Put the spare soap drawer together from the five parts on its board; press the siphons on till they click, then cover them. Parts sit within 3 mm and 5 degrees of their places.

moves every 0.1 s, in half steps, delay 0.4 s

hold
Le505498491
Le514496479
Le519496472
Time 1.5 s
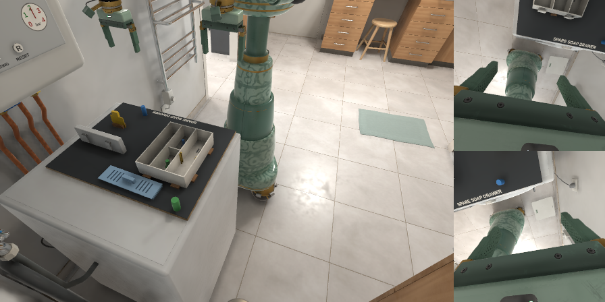C546 R404598476500600501408500540110e407519544 L497588438501600501408500540110e556548476

R503498500 L501498502
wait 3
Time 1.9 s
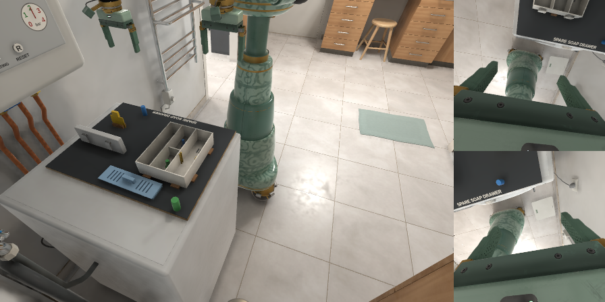C546 R404598476500600501408500540110e407519544 L497588438501600500408501540110e558547472

hold
hold
B501501502
B503503508
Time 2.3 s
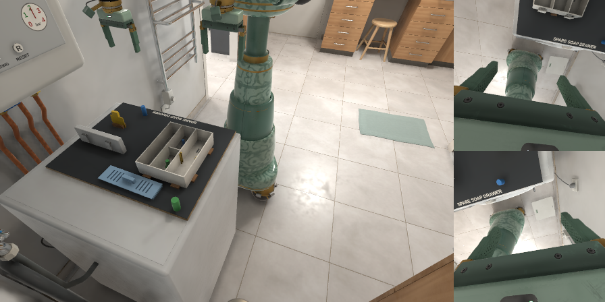C546 R404598476500600501408500540110e407519544 L497588438501600501408500540110e558547472

B507506515
B510509522
B513512529
B516514535
B519517541
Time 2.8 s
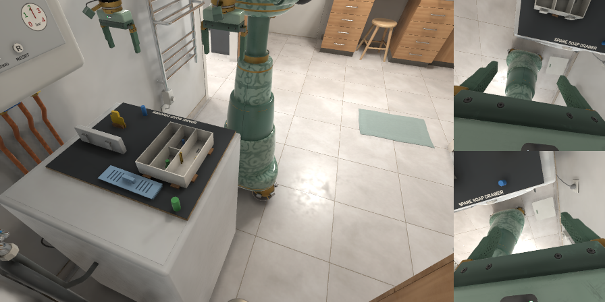C546 R406598470500600501407500537110e408519539 L501588435501600500407501537110e560547471

B521519546
B523521552
B525523556
B526525560
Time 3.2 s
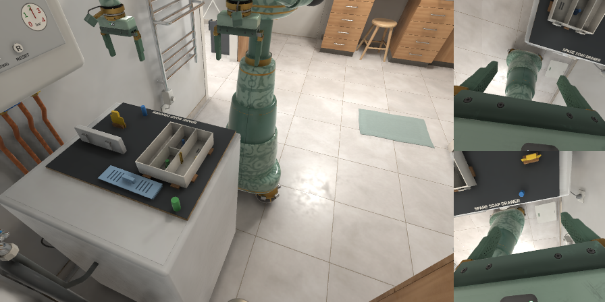C546 R415598451500600501404500528110e411519519 L513588424501600501404500528110e569547465

B527526562
B528527564
B529527565
B529527566
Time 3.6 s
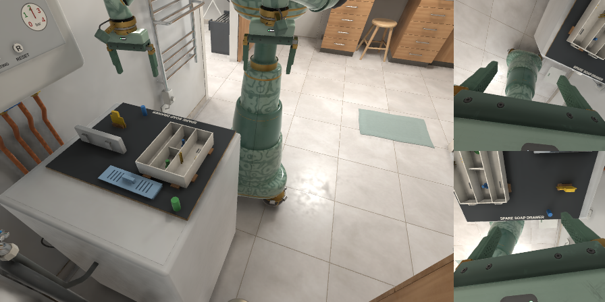C546 R439598415500600501401500510110e420519486 L539588407501600501401500510110e585547459

B528527564
B528527563
B527526561
B526525560
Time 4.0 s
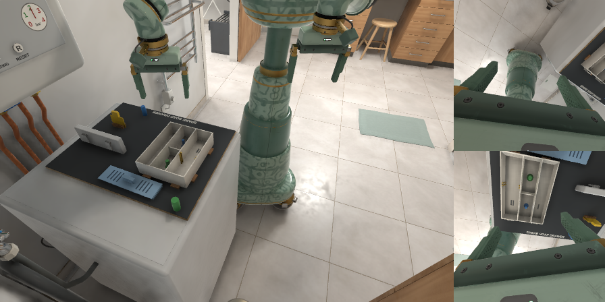C546 R469598383500600501400500491110e437519449 L570588395500600501400500491110e605547454

B524522555
B523520551
B521519546
B518517540
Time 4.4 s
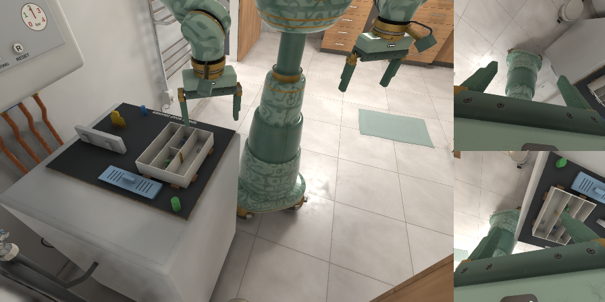C546 R499598363499600501403500475110e460519418 L597588389500600501403500475110e624547454

B515514535
B512511528
B510509521
B507506514
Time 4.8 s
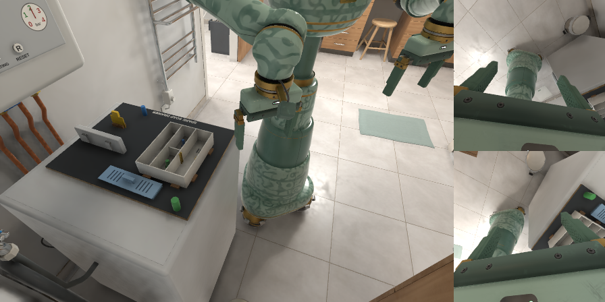C546 R530598347499600501408500461110e481519398 L622588388500600501408500461110e638547456

B503502506
hold
hold
R498500501 L498500501
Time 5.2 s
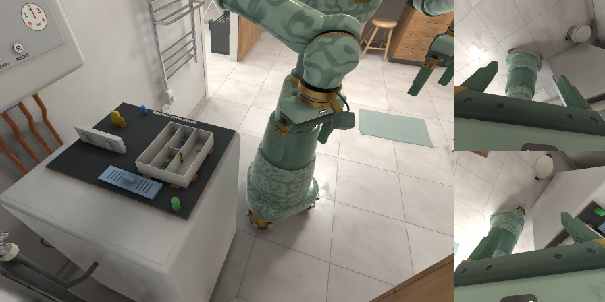C546 R542598343499600501410499456110e492519389 L632588389500600501410500456110e645547458

R501506502e500510500 L501508502e500508500
R503518500e500522500 L503518500e500520500
R501530502e500534500 L501530502e500532500
R498540501e501542502 L500540500e500540500
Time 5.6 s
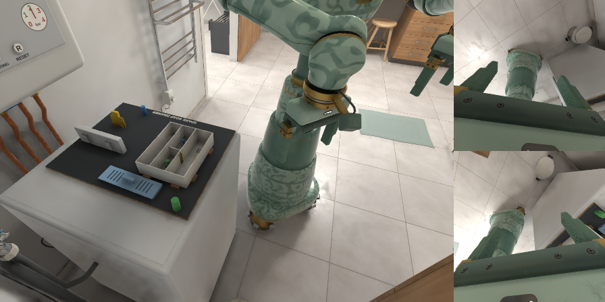C546 R542598342499600501410500456110e493519389 L631588389500600501410500456110e645547458

R498550501e504548502 L498550501e503544500
R500552500e504550502 L500552500e503544500
R502546499e503546500 L502546499e501542502
R501542502e500544500 L501542502e500542500
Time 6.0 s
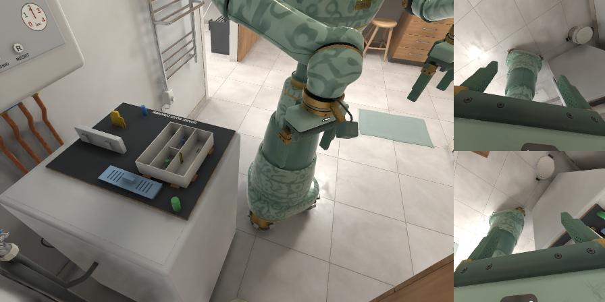C546 R542606343499600501410500456110e493525389 L632596389500600501410500456110e645553458

R500536500e499540498 L500538503e500542500
R498538501e499542498 L498540501e500544500
R500542500e500544500 L500540500e499544498
R501544502e500544500 L500542500e500544500
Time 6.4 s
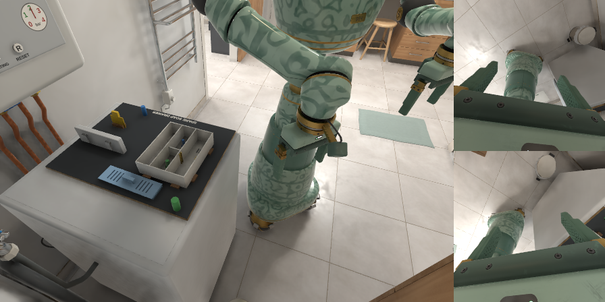C546 R542615342499600501410500456110e493535389 L632605389500600501410500456110e646563458

R501542502e500542500 L500542500e500544500
R498540501e499542498 L501542502e500544500
R498540501e499544498 L500542503e500544500
R500538500e499542498 L498538501e500542500
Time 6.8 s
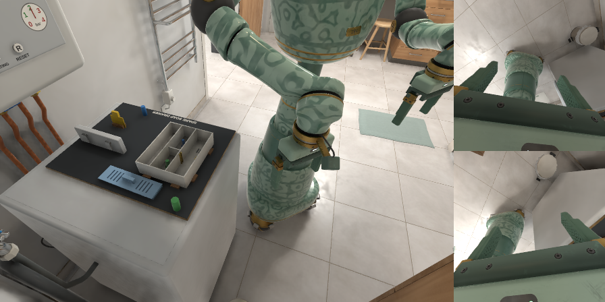C546 R542625342499600501410500456110e493544389 L632615389500600501410500456110e646572458

R501540502e499542498 L500540500e500542497
R500540500e499542498 L500540500e500542497
R500538500e499540498 L501538502e499544498
R498536501e498540497 L501536502e499544498
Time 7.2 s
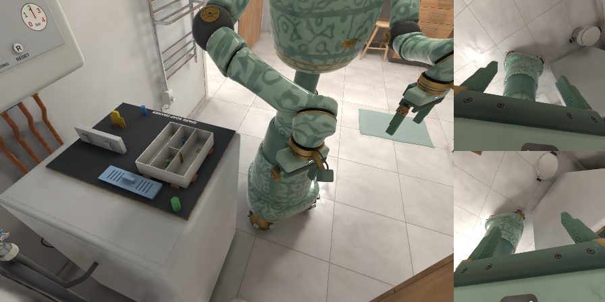C546 R542633343499600501410500456110e493553389 L632623389500600501410500456110e646581458

R501530502e495538497 L500530500e496544498
R500520500e496528498 L500520500e495534497
hold
hold
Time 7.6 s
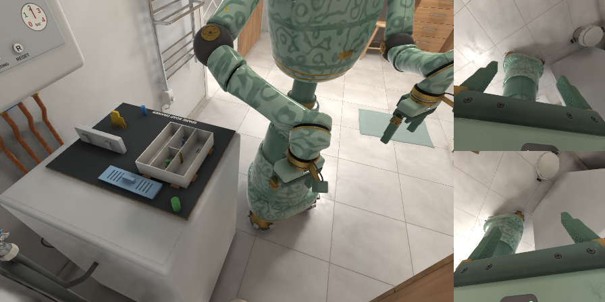C546 R542642343499600501410500456110e492562389 L632632389500600501410500456110e646590458

hold
hold
hold
R486498501500508500460
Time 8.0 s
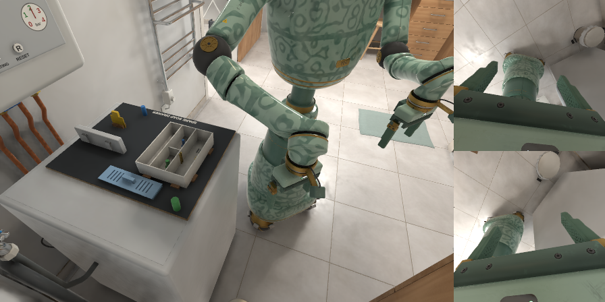C546 R542644342499600501410500456110e492565388 L632633389500600501410500456110e645595457

R467496500500518500460
R438494498500532500460
R411492497500546500474
R388488497500558500500
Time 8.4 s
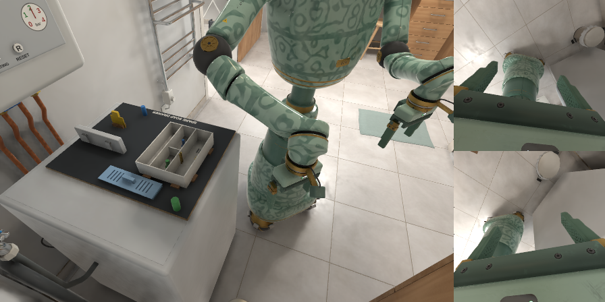C546 R541644342499600501409500458098e491565389 L632633389500600501410500456110e645595457

R378486494500562500500
R375486494500564500500
R375488494500564500500
R377488495500564500500
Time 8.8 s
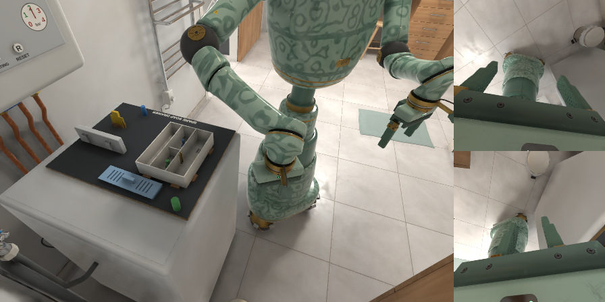C546 R524642342499600501401499488043e481559393 L632633389500600501410500456110e645595457

R377488495500564500500
R379488496500560500500
R384490495500558500500
R398494494498552501500
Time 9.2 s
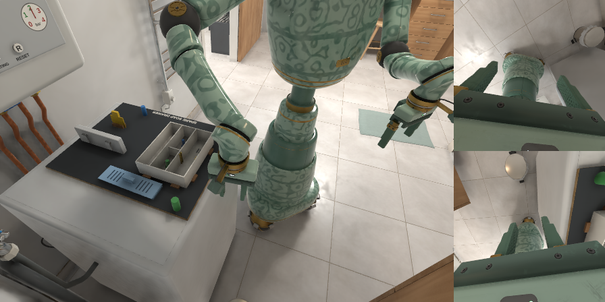C546 R494639341500600501408499540043e472549398 L632633389500600501410500456110e645595457

R421500496498540501500
R446506499500528500500
R470510501500518500500
R488508501
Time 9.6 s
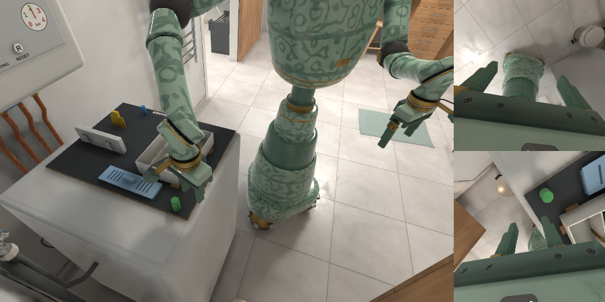C546 R473638340500600501429500570043e468544401 L632633389500600501410500456110e645595457

hold
hold
hold
hold
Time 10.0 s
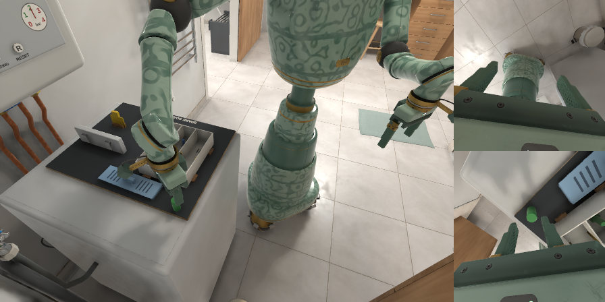C546 R465639340500600500440500580043e469545401 L632633389500600501410500456110e645595457

hold
R502498499
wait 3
R497512502501502502500
R497526505
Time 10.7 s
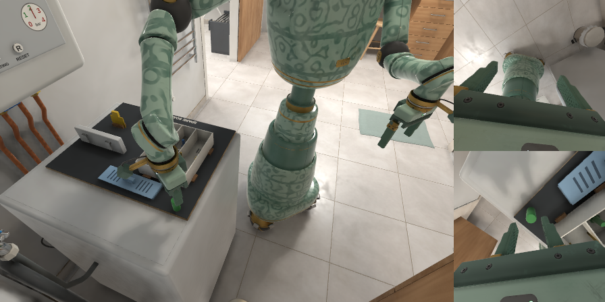C546 R465639340500600500440500580043e469545401 L632633389500600501410500456110e645595457

R498544504
R497556502
R500552500
R500538500
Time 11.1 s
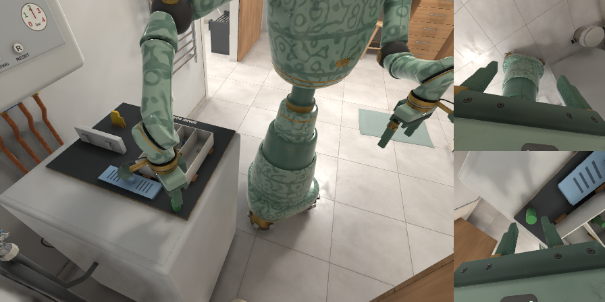C546 R465643340499600501441499581043e470547401 L632633389500600501410500456110e645595457

R500524500
R498512501
R500504500
R500500500
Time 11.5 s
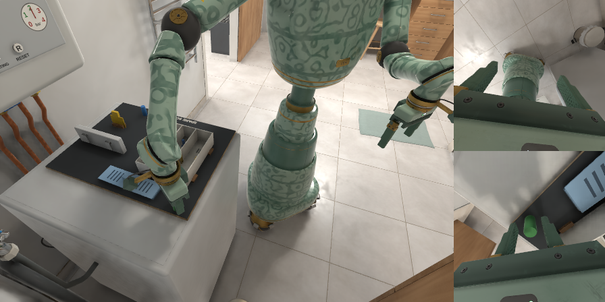C546 R465652340500600501441499580043e474556399 L632633389500600501410500456110e645595457

hold
R500498500500500500460
R500500500500500500460
R501500502500500500461
hold
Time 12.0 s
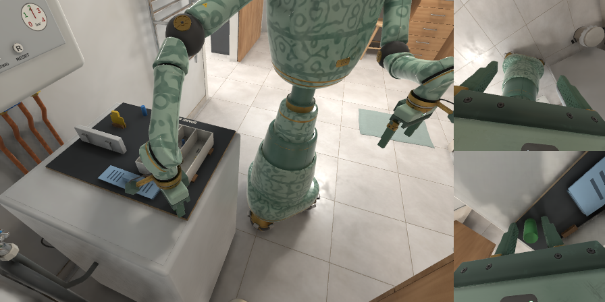C546 R465654340499600501441499580043e475558399 L632633389500600501410500456110e645595457

hold
hold
R500488503500502500500
R498470507500508500500
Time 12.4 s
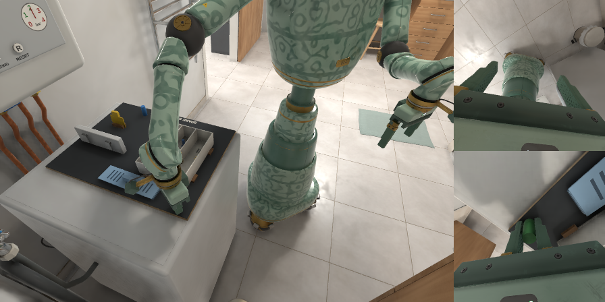C546 R465654340499600501441499581020e475558399 L632633389500600501410500456110e645595457

R489448524500526500500
R484434548499544498500
R477428577500558497500
R471430599500566497500
R469436606502566499500
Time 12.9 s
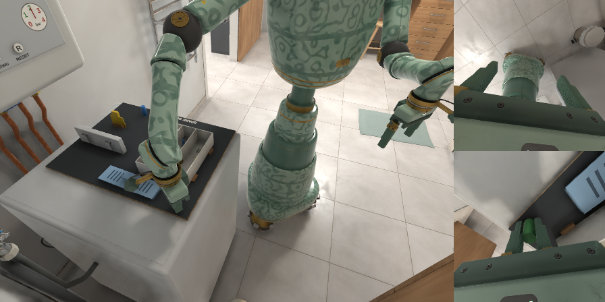C546 R464650341499600501445499583020e471551401 L632633389500600501410500456110e645595457

R468446604502562499500e497384522
R469476593502556499500
R474512577502550499500
R483542549500542500500
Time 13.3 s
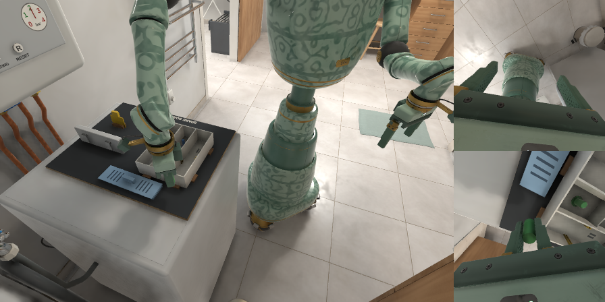C546 R458634361499600500490500599020e463522407 L632633389500600501410500456110e645595457

R490556526500536500500
R496548511500522500500
R500532503
R500514500
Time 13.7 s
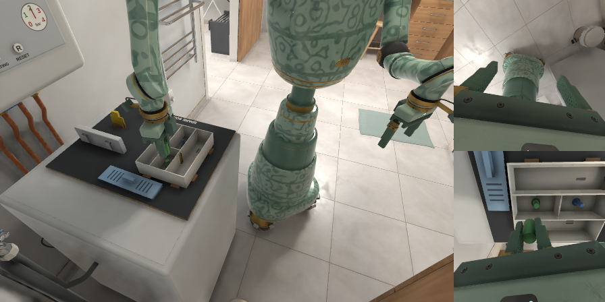C546 R453633376499600500523500597020e463515409 L632633389500600501410500456110e645595457

R500504500
hold
hold
hold
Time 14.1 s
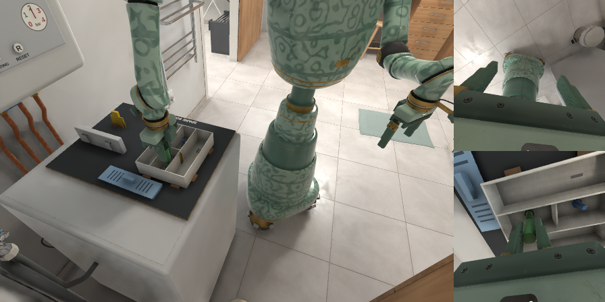C546 R453642378500600500536500593020e463522408 L632633389500600501410500456110e645595457

R498500501
R496504501
R496508501
R498510501
R501510502
R501510502
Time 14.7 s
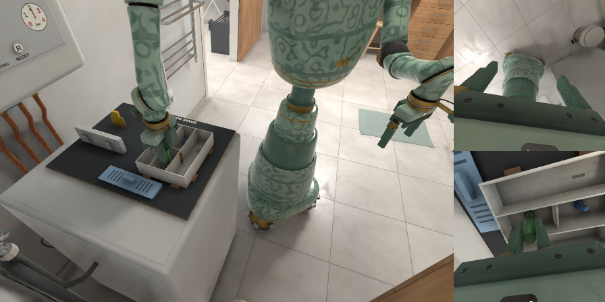C546 R452643378499600500536500593020e463522408 L632633389500600501410500456110e645595457

R500510500
R500510500
R500506500
R500502500
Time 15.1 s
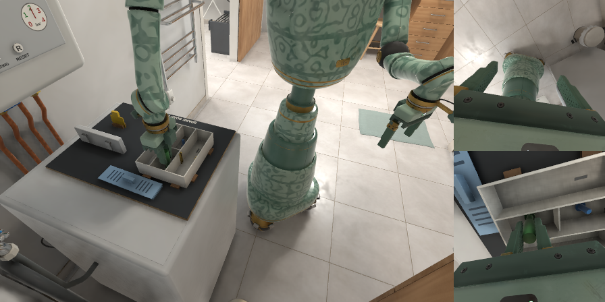C546 R452645378499600500536500593020e463524408 L632633389500600501410500456110e645595457

hold
hold
R500512500
R500524500
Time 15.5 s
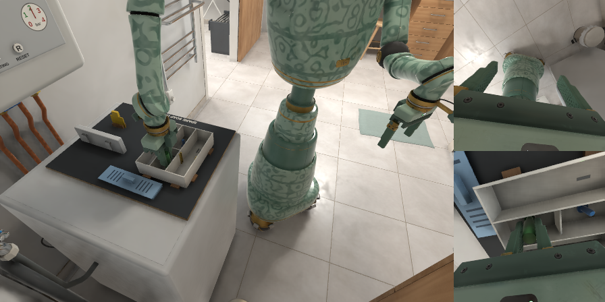C546 R452647378499600500536500593020e463526408 L632633389500600501410500456110e645595457

R500526500
R500522500498502501500
R501520502
R501522502
